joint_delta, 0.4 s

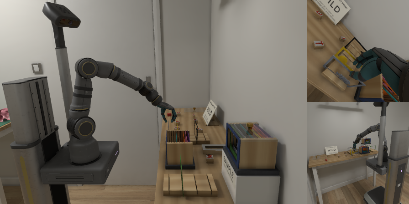R joints -45 5 -11 116 -41 31 65, 458 205 922, 5 0 -100, 100 0 5, 18, tips 13 24 104, 20 55 106, 5 54 105. Torso joints 456. Base. Camera 465 -865 1296, -8 97 -24, 100 7 -5

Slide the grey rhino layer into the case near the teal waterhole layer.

R492509497521463483551488t500506500i500492499m500493500
